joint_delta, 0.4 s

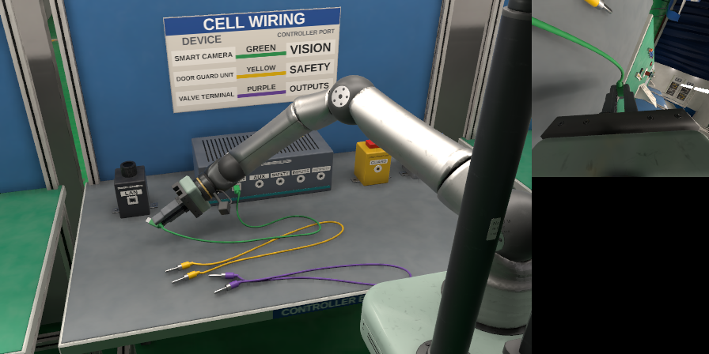R joints -20 69 27 71 62 42 -56, 518 560 873, -20 87 -45, -44 33 83, 11. Torso joints 539. Base. Camera -516 529 1558, 85 -19 -49, -23 -97 -1

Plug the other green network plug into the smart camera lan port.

R565548631551701369416489 B500500500
